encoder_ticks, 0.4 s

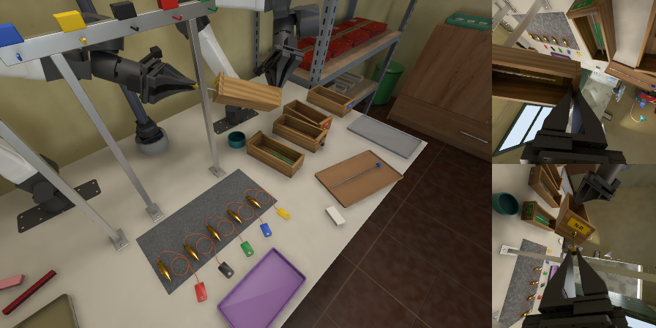R joints 85 -16 124 5 126 96, 160 112 1032, 65 69 -32, 11 33 94, 10. L joints -41 -28 120 78 35 -53, 254 311 969, 61 -55 -57, 44 84 -33, 7. Camera 650 -97 1301, -54 41 -74, 62 78 -2
3014,1865,3457,2109,3477,3135,10,1586,1728,3408,2932,2452,1441,7

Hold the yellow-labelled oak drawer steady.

2999,1905,3443,2079,3462,3129,6,1586,1728,3408,2932,2452,1440,0
